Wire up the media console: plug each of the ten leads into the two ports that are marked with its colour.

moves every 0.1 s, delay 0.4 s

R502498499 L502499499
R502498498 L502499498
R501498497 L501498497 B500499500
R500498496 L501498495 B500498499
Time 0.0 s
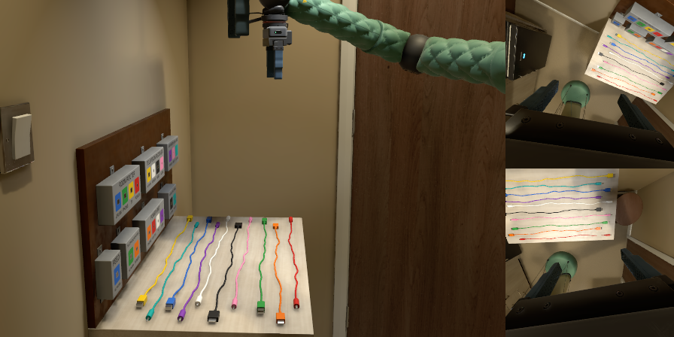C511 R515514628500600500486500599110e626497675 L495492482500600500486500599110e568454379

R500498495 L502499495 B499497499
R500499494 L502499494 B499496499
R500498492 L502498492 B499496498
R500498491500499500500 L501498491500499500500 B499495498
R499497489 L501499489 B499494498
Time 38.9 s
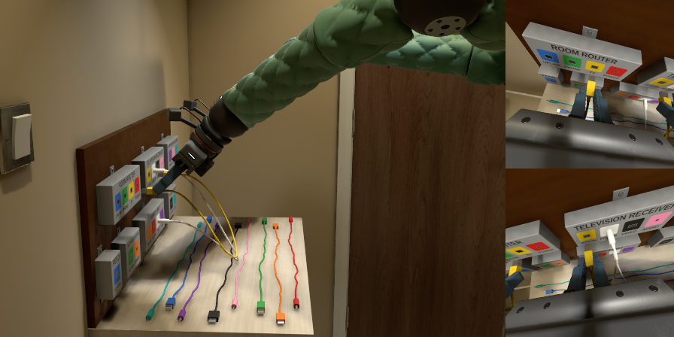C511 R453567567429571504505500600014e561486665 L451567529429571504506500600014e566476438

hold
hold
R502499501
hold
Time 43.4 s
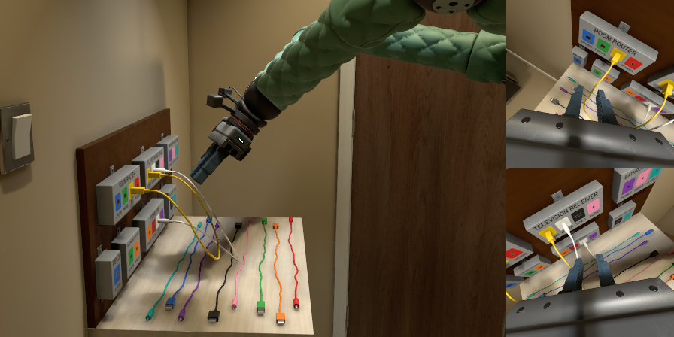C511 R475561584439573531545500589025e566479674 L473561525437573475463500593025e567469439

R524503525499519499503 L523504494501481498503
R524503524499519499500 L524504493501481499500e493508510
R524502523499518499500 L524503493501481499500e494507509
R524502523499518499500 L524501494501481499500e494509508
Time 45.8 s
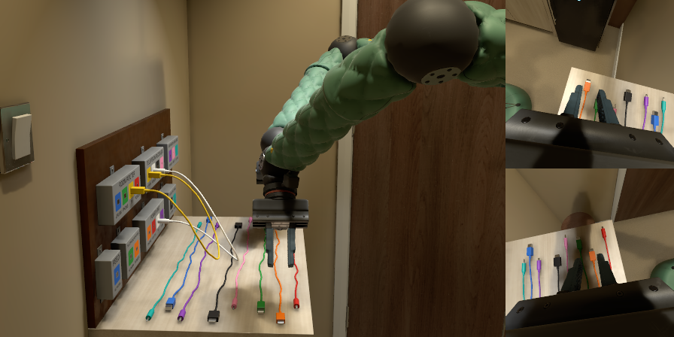C511 R517600637501580560600500498028e577498699 L514599503499580440400500502028e563493437

hold
hold
hold
R501498499 L501499499
R501498498
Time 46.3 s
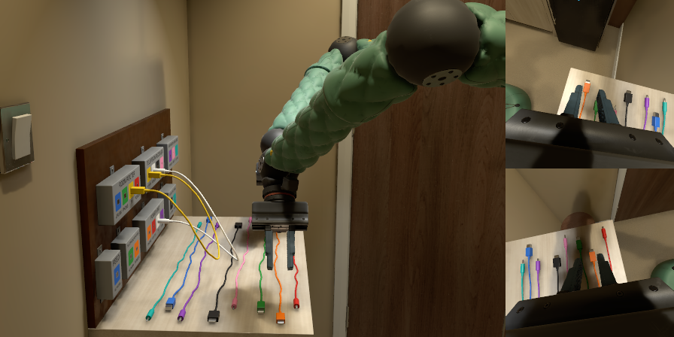C511 R517600637501580560600500498028e577498699 L514600503499580440400500502028e563493437

hold
hold
hold
R501503502 L501503497
R501509505 L501509494
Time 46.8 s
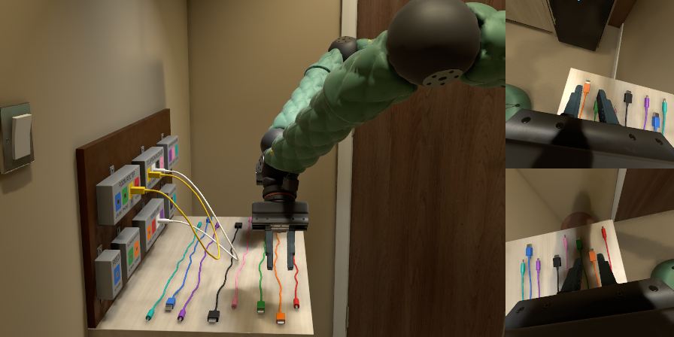C511 R517600636501580560600500498028e577498699 L514600503499580440400500502028e563493436

R501518509 L501518490
R501524511500501500500 L501524488500499500500e497517503
R502530510 L501529488e496519505
R502530507 L501530492e497529503
R501526503 L501526496
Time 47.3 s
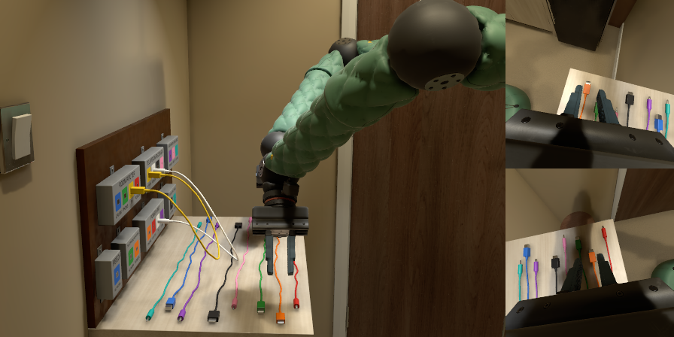C511 R517604639501580560600500498028e578500699 L514604501499580440400500502028e563496435

R501521500e495513492 L502522498e498531502
R501514499 L501514499
R501509500 L501509499
R501504500 L501504500
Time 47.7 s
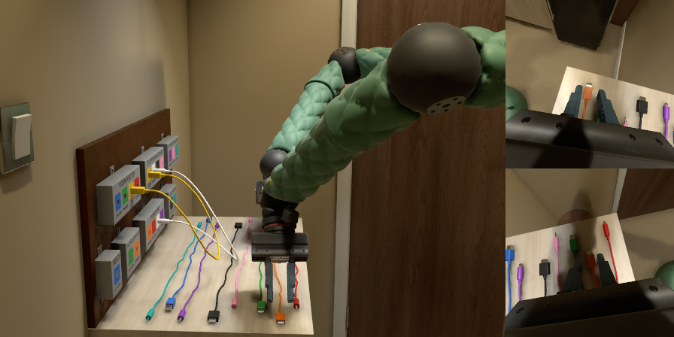C511 R517617642502580560600500497028e577508699 L514617497500580440400500501028e563504435

R501499500
R501499500500500500472 L501500500500500500472
hold
hold
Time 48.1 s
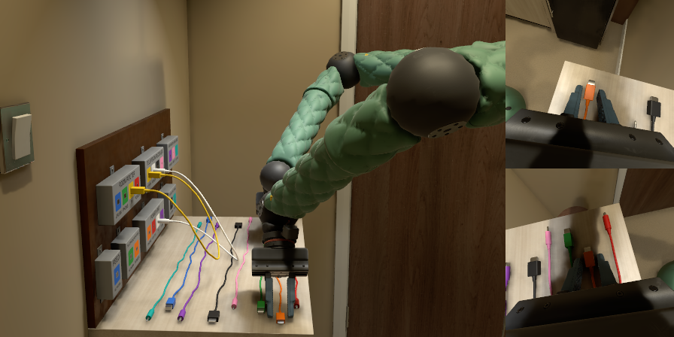C511 R517622642502580560600500497028e576510698 L514622497499580440400500501028e563509435

hold
hold
hold
hold
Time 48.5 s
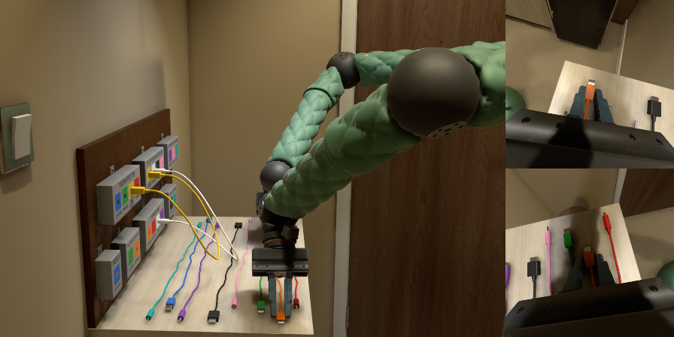C511 R517622642502580560600500497017e576510698 L514622497499580440400500501016e563510435

hold
R501492500 L501493500
R501483499 L501484501
R501469498 L501469501500501500500
R502459498 L502458502500502500500e501480499
R501453496500500500500 L502453503500502500500e501475500
R500452493500498500500 L500452503500503500500
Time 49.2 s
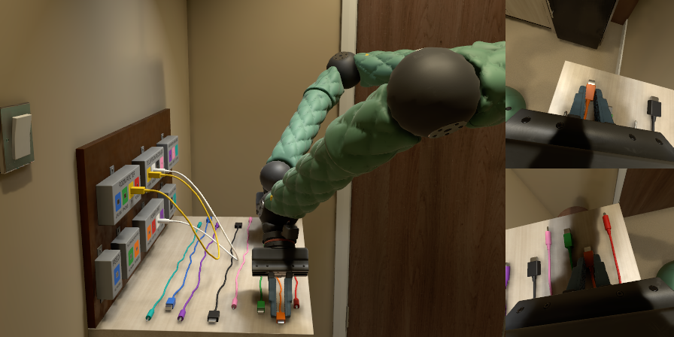C511 R517620642502580560600500497016e577508698 L514621497499580440400500501016e564508434

R497455485500493500500e495478491 L498456505500508500500
R493460476500489500500 L495460506500513500500
R492471468501485500500 L494472507499516500500
R491482463501482500500 L494484507499517500500
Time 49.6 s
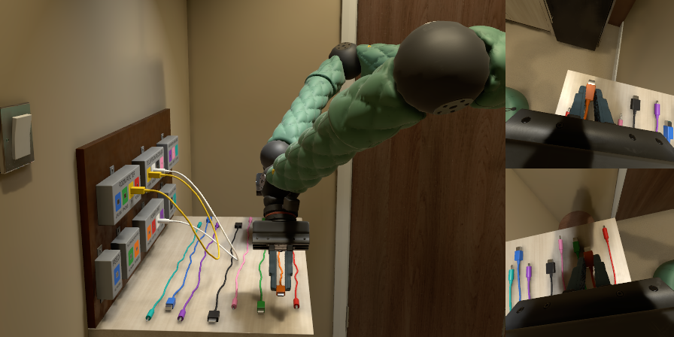C511 R517603640501580560600501498016e579499701 L514603498497580440400500504016e566497431

R489486461500481500500 L493489509500518500500
R490489462500481500500 L493490509500519500500e499493504
R491490462500480500500 L493490509500519500500e500492502
R491490463500480500500 L494490509501518500500e501495500
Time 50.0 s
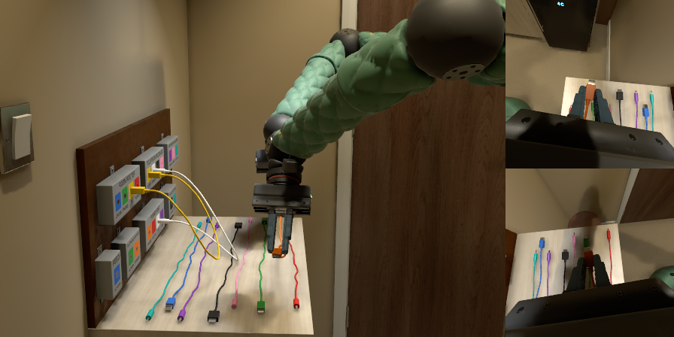C511 R514589629490580560599500517016e576490695 L512589501486580441403500524016e568489430

R490489462499481500500 L494491509501518500500e501496500
R491490463499481500500 L493491509500518501500
R490490462500481500500 L493491509500519501500
R490490462500481500500 L494491509500519500500
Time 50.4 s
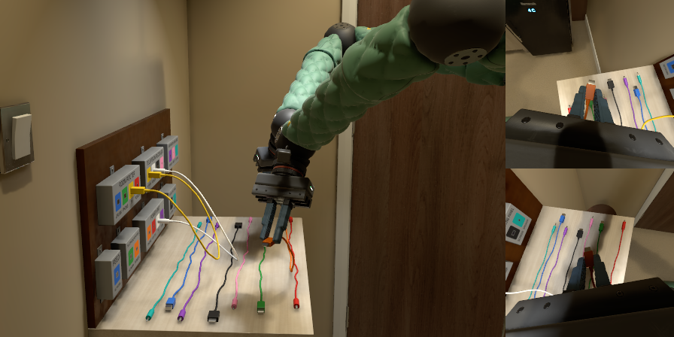C511 R509585615475580555591500541016e572487689 L508586504472580446412500547016e568485429

R490489461500480500500e490495479 L493491509500519500500e503496497
R491490462499481501500e491496479 L493491510500518500500
R491490463499481501500 L494490510500518500500
R490491463500481500500 L493491511500519500500
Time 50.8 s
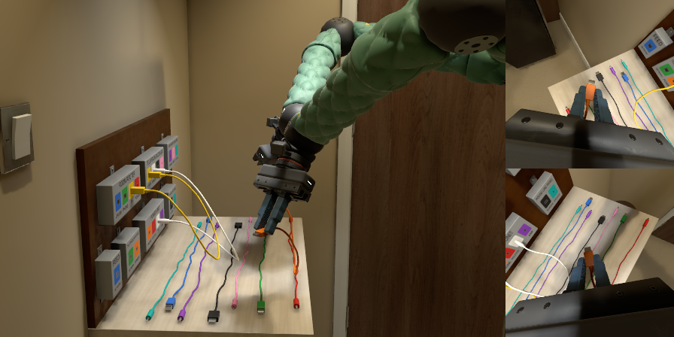C511 R505581598461580546576500565016e568484681 L505582508458580457428500569016e571482427

R486493464500480500500 L490493511500519500500
R482498466499480500500 L487497512500519500500e500500500
R475507470499481500500 L481502513500519500500e497503503
R469515475500483500500 L475507514500519501500e494510505
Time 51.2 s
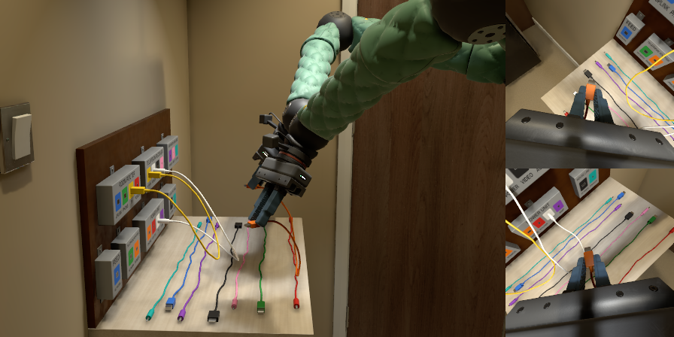C511 R500577579448580531551500586016e564480671 L501579512447580472453500588016e574479422

R463524485500486501500 L471515513500516500500e490515509
R459531494499490501500 L468520512500513500500e486516515
R458534501499493500500 L468523511500510500500e484517519
R461534505499494500500 L470521510501508501500e485518518
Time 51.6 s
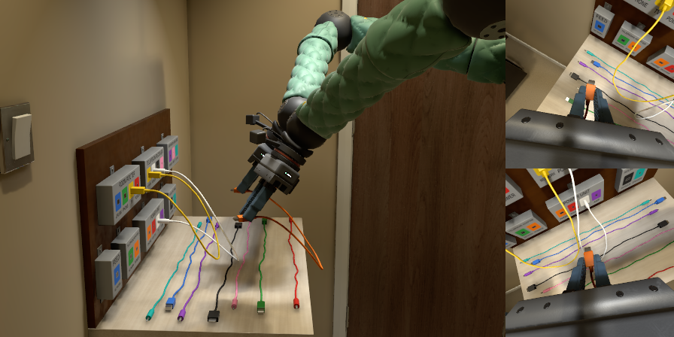C511 R490578564442580515524500597016e561483664 L494579517441580488480500598016e575479422

R463530506500495501500 L472519509501507501500e485518519
R465522506500497501500 L476515506500505501500
R469513504 L482509504500503500500
R474504504 L487504503
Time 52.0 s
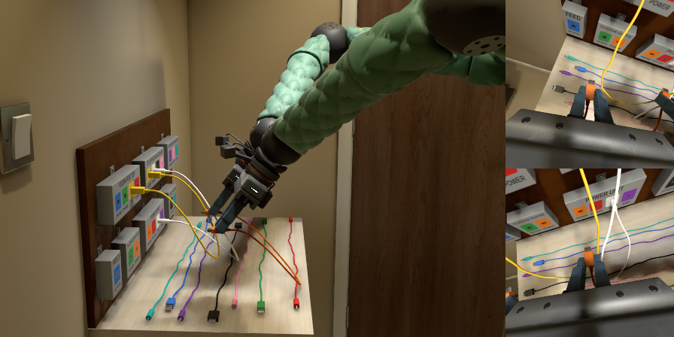C511 R475590561441580507511500599016e559491660 L481587521440580498497500600016e571483426

R481500503 L491500502
R487498503 L494500501
R493498502
hold
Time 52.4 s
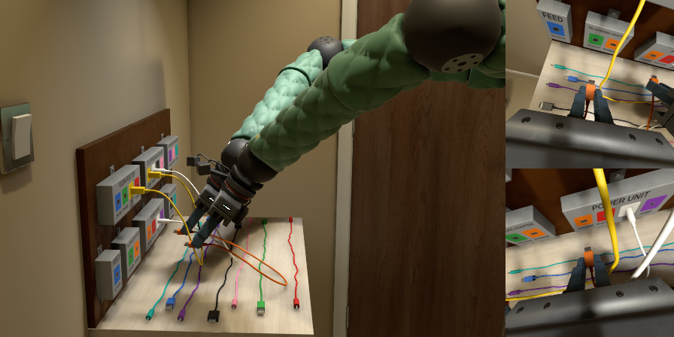C511 R457601562440580504506500600016e556500654 L469595524440580503505500600016e567489432

R501499501
hold
L501499501
R501498501500499500500
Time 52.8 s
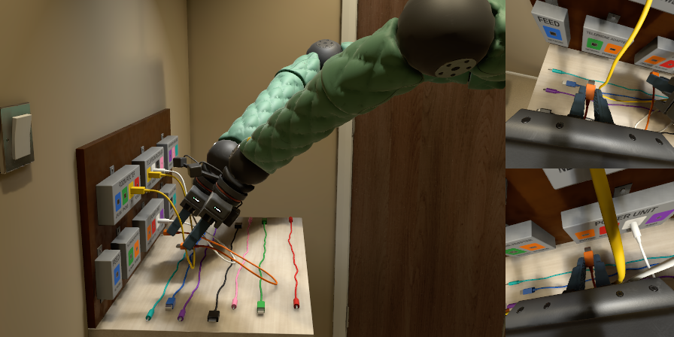C511 R452601563440580504506500600016e556501652 L467595524440580503505500600016e566489432

hold
hold
hold
hold
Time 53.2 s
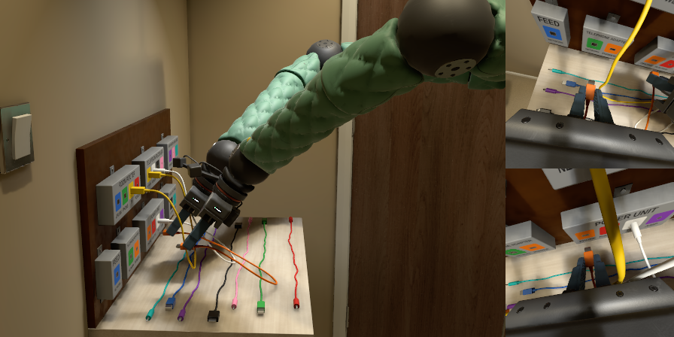C511 R452601563440580503505500600016e556501652 L467596524440580503505500600016e566489433

R502499502 L502498501
L502498502
R502498502
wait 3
R496499501
